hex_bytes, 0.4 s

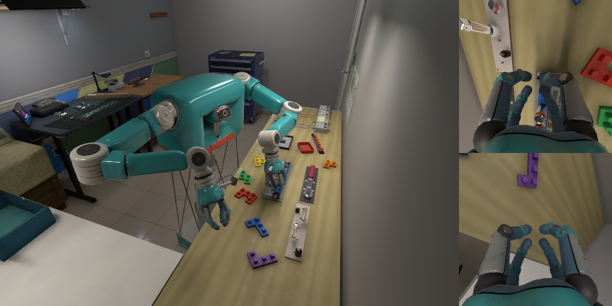R -41 578 536, 28 88 -37, -41 -24 -88, 22, tips 0 -18 123, 17 0 123, 0 17 123, -18 0 123. L 191 661 807, 19 95 -25, -91 8 -41, 22, tips 0 18 123, 17 0 123, 0 -18 123, -18 0 123. Base. Camera 745, -1 52 85, 100 2 0

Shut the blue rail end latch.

800800800800800800D2D8008008008008008008008008008008008008158A296295B6AB851D3E800800800800800800800800800800800800800800800
